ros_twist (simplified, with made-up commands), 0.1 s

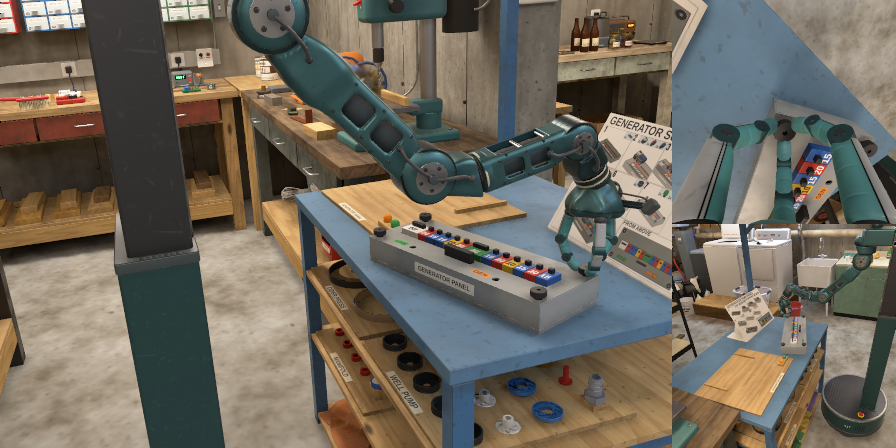R 614 -45 80, -10 -7 -99, -98 -15 11, 20, tips 0 -17 152, 17 10 152, -16 9 152. Base. Camera -113 -959 576, 26 90 -34, 95 -30 -6

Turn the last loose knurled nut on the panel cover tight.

twist: {linear: {x: -0.005, y: -0.003, z: -0.004}, angular: {x: 0.11, y: -0.10, z: 1.21}}
gripper: {position: 0.019}
thumb: {thumb_x: 0.000, thumb_y: -0.047, thumb_z: 0.016}
index: {index_x: 0.062, index_y: 0.031, index_z: 0.026}
middle: {middle_x: -0.056, middle_y: 0.035, middle_z: 0.026}
cmd_vel: {linear: {x: 0.000, y: 0.000}, angular: {z: 0.00}}
